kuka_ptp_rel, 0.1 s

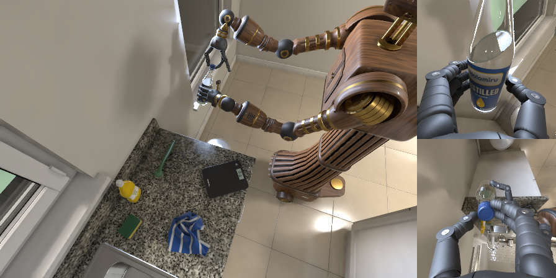R joints 64 -11 54 25 -102 -160, 749 -1 1200, 15 52 -84, -99 6 -13, 28, tips 0 -24 145, 23 16 147, 0 22 146, -23 102 129. L joints 26 -4 82 -143 52 -164, 769 79 1067, 76 -53 -37, -65 -60 -48, 57, tips 0 39 144, 23 -35 147, 0 -35 146, -23 -35 147. Torso joints 874. Camera 410 861 1971, 21 -46 -86, -93 -36 -4

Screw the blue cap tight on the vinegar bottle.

R: GRIP(27.6)
R: SET_index({index_x 0.0, index_y -1.4, index_z 0.1})
L: GRIP(42.1)
